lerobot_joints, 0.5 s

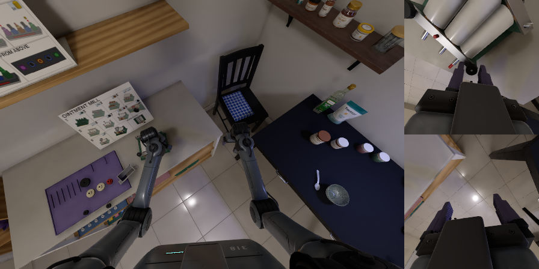R joints 6 -1 -5 86 0 -92 5, 469 -208 97, 0 0 -100, 0 -100 0, 94. L joints 7 2 -11 88 36 -95 26, 461 234 110, 0 1 -100, 78 -63 -1, 34. Torso joints 613. Base. Camera 216 -3 920, 36 -2 -93, -6 -100 0
{"right_j1.pos": 6.2, "right_j2.pos": -0.6, "right_j3.pos": -5.0, "right_j4.pos": 86.1, "right_j5.pos": -0.2, "right_j6.pos": -92.3, "right_j7.pos": 5.3, "right_grip.pos": 100, "left_j1.pos": 6.8, "left_j2.pos": 2.0, "left_j3.pos": -11.0, "left_j4.pos": 87.6, "left_j5.pos": 35.6, "left_j6.pos": -95.1, "left_j7.pos": 26.1, "left_grip.pos": 36, "t1.pos": 613.3, "forward.pos": 0.0, "left.pos": 0.0, "turn_left.pos": 0.0}

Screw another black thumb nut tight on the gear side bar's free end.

{"right_j1.pos": 6.3, "right_j2.pos": -0.6, "right_j3.pos": -5.0, "right_j4.pos": 86.1, "right_j5.pos": -0.3, "right_j6.pos": -92.3, "right_j7.pos": 5.3, "right_grip.pos": 100, "left_j1.pos": 12.4, "left_j2.pos": 2.4, "left_j3.pos": -17.4, "left_j4.pos": 80.7, "left_j5.pos": 69.2, "left_j6.pos": -96.4, "left_j7.pos": 64.5, "left_grip.pos": 36, "t1.pos": 613.4, "forward.pos": 0.1, "left.pos": 0.1, "turn_left.pos": 0.0}
